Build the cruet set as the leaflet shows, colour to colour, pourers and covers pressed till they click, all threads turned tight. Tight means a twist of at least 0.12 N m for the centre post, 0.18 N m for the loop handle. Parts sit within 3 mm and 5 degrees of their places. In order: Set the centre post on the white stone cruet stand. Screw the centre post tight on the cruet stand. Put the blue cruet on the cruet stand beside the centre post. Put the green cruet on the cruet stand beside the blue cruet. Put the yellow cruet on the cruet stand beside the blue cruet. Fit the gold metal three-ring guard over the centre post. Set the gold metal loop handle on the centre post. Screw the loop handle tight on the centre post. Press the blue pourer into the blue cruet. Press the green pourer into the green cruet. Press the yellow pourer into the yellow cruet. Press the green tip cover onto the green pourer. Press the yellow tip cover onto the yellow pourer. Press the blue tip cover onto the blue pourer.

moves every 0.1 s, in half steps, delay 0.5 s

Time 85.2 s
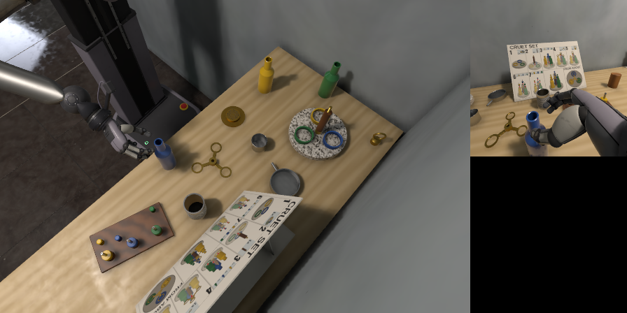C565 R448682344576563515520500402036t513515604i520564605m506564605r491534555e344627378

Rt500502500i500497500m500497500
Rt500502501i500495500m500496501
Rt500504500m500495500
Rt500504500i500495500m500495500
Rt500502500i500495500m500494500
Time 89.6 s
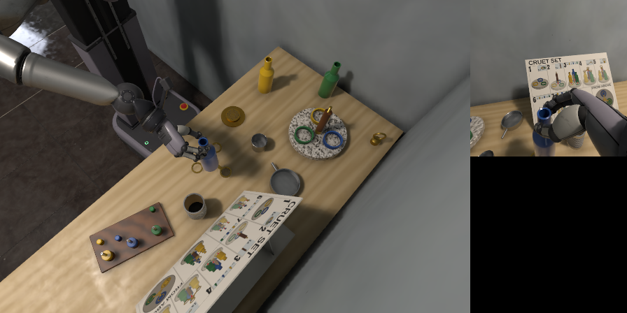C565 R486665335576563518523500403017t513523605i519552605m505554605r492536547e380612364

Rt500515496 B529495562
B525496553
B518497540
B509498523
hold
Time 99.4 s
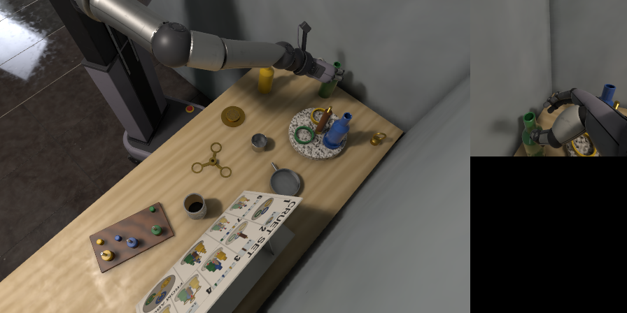C565 R576679406551563559576500435042t512512604i520566605m505566606r492534555e471623373

R517520523t501507499i499496499m500496499r500500499
R511514517t500501500i500498500m500499500r500500501
Rt500506499i500496499m500496499r500500499
Rt500498500i500499500m500501500r500500501
Rt500502500i500497500m500497500
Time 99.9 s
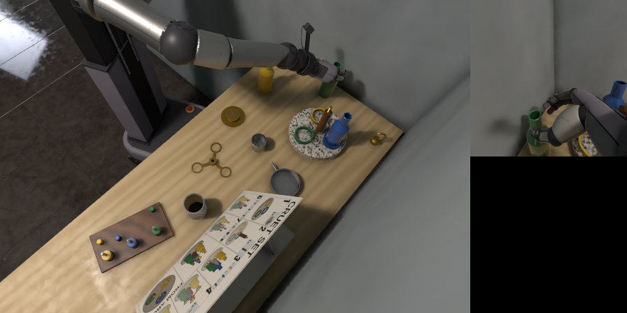C565 R581683410551563559576500435035t512516604i520564605m505562605r492534555e475627379

Rt500502501i500497501m500496501
hold
Rt500503500i500496500m500495500
Rt500505500i500494500m500495500
Rt499500500i500494500m500499500
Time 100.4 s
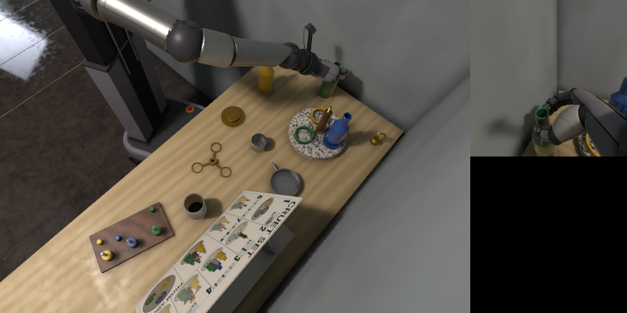C565 R582685412551563559576500435028t513519604i520560605m505560605r492534555e476628381

Ri500497500
Rt500506498i499498499m500497498r500500499
Rt501513496i499496498m500494497r500500497
Rt501512497m500495498
hold
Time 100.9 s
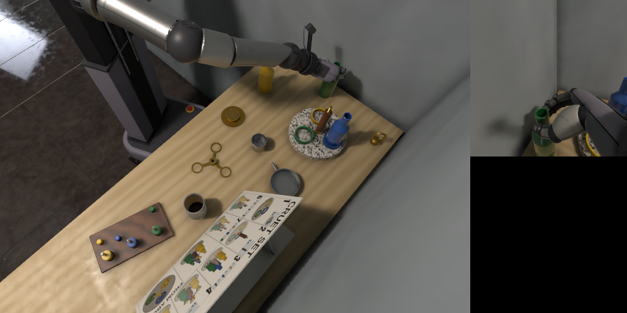C565 R582685412551563559576500435020t513522605i520554606m505555606r492534556e476628381

R497498501r500500498
Rr500500498
Rm500494498r500500498
Rt501511497r500500498
Ri499495498r500500498
Rr500500498
Rt501512497r500501498
Rr500501498
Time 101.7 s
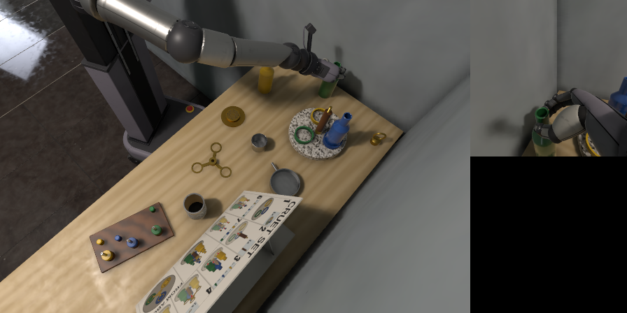C565 R582685411551563559576500435019t513523604i520554605m505554605r492534551e476628381

Ri499494499
Rr500501499
R499498502t501513497
Rm500493498
hold
Ri499493498
Rt502514496
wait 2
R497484501
R491468501500502500500
R468450499500506500500
R438442496500510500500
R402442493500514500500
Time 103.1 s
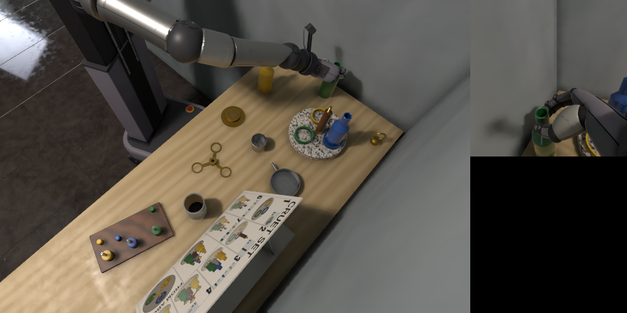C565 R582685411551563559576500435018t513523604i519554605m505554605r492536547e476628381

R377446492501516498500e419474409
R360452492501518498500e411486413
R356460486501518498500
R364460470500518500500
R378460449500518500500
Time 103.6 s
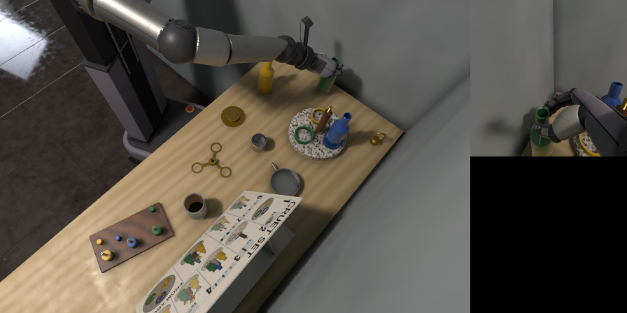C565 R575678410553563556572500431018t513523604i519554605m505554605r492536547e471623373

R416460421500518500500
R456462396500518500500
R501464379500518500500
R531468373500520500500e466488487
R550476374500520500500e491494496
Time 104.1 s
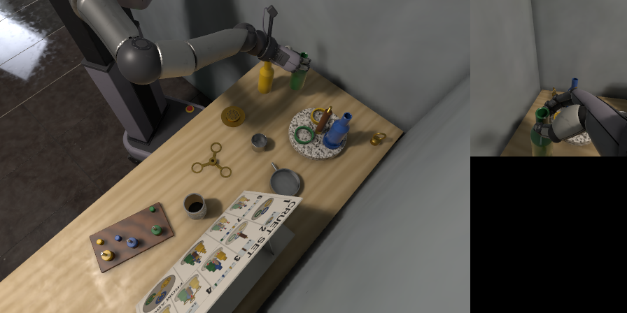C565 R548669405560563549563500422018t513523604i519554605m505554605r492536547e452619357

R558486376500520500500
R554500392500516500500
R544516412498514499500t500514496i500494498
R528528442
R514532469
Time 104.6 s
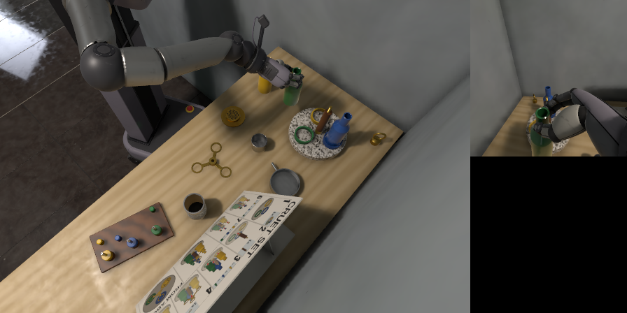C565 R547663382566563541552500415018t513523604i519554605m505554605r492536547e441616352

R504532489500502500500
R501530498
R499528502
R499524504
R499516504
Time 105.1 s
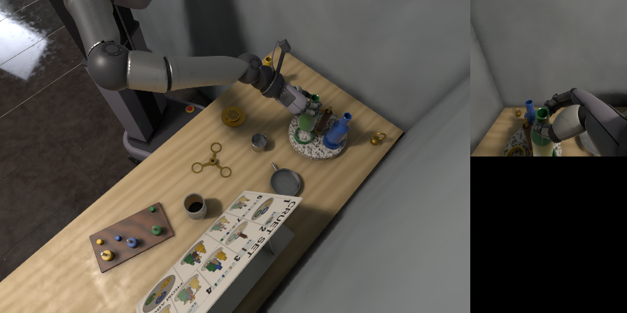C565 R555666365569563535545500411018t513523604i520554605m505554606r492536547e445617354

hold
hold
hold
hold
R497502501
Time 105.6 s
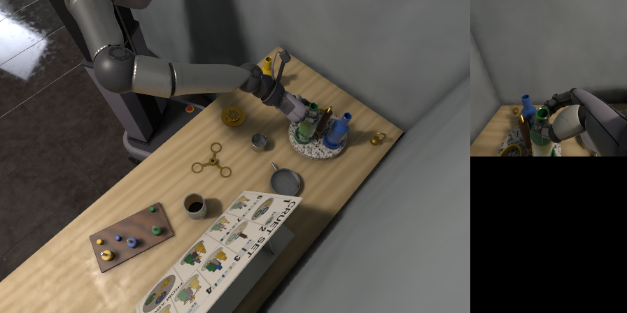C565 R556672365569563535545500411018t512523604i520554605m505554606r492536547e446620354

R496506500
R494510500
R494512500t502514496
R497516501
R503520503
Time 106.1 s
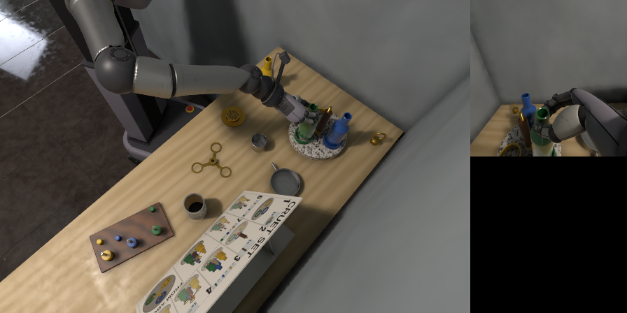C565 R556673365569563535545500411018t512523604i520554605m505554606r492536547e446620354

R510522508
R515520510
R514512509
hold
hold
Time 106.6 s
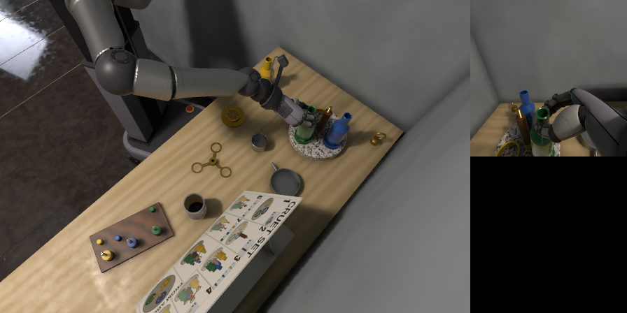C565 R555676364569563535545500411018t513523604i520554605m505554606r492536547e446622354

hold
hold
R499500502t501507498i499497499m500496498
Rt499500500i500499500m500499500
Rt500499500i500501500m500502500
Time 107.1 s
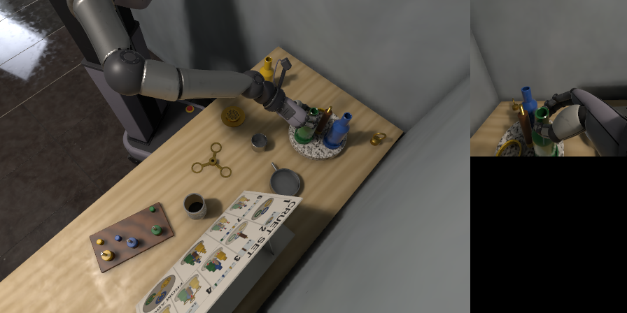C565 R557679365569563535545500411018t513523604i520554605m505554605r492536547e449623355

Rt500498500i500503500m500503500
Rt500497500i500504500m500504500
Rt500494500i500507500m500508500r500499502
Rt500495500m500506500r500499504
Rt500497500r500498505
Rr500499505
Rr500499504
Ri499500500r500500503
hold
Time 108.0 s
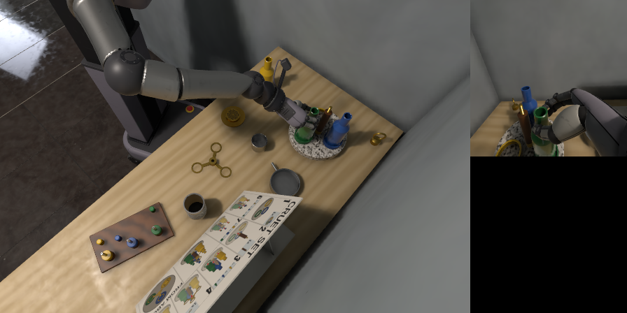C565 R557679365569563535545500411030t513518605i521560605m505560605r492535548e449624356

hold
R488488498
R475476493
R457462488
R443456491500496500500i500501500m500501500
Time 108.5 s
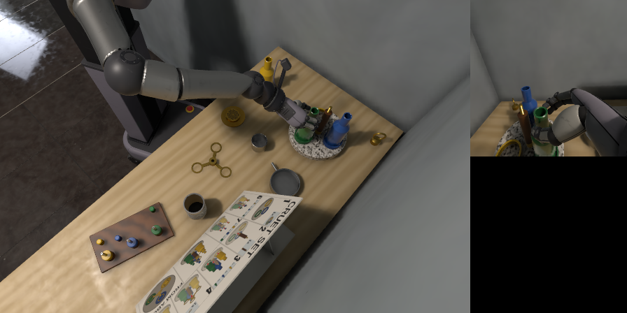C565 R557679365570563535545500411034t513516605i520562605m505563605r492534555e449624356

R432462517500490500500e429486473
R423472550500484500500t500499500i500502500m500501500e428496475
R421486584500478500500m500501500
R421496607500472500500t500498500i500502500m500502500
R423506618500470500500
R425508625500470500500t500498500
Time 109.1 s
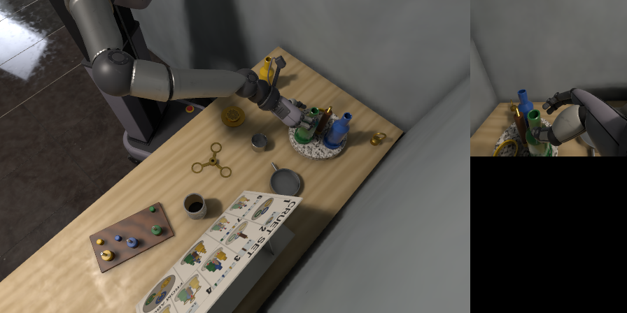C565 R551673363569563535545500411035t513516605i520563605m505563605r492534555e440620352

R427510626500470500500i500501500m500501500
R430512628500470500500t500498500i500501500m500501500
R445520618500472500500
R461526607500476500500
R483528584500482500500
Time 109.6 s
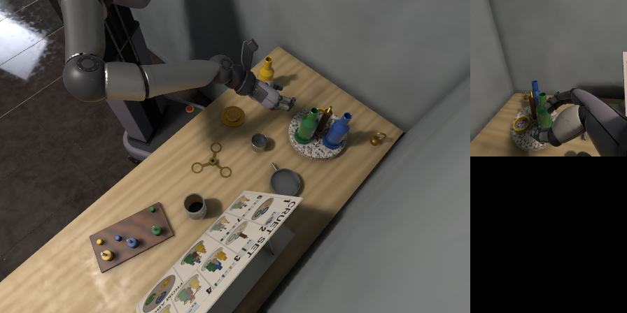C565 R535672381563563546559500419039t513514605i520565605m506565605r492534555e430621349

R499526559
R506518534
hold
hold
hold
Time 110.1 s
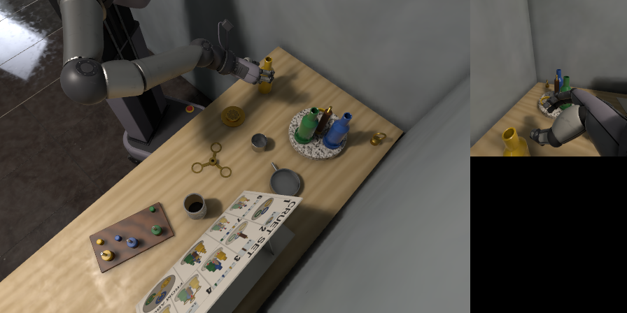C565 R524675405553563556573499432041t513512605i520566605m506566605r492534555e432624349

hold
R508510512
R516520521t500501500m500499500
R522528527t500506500i500498500m500497500
R524528528t500504500i500497500m500496500
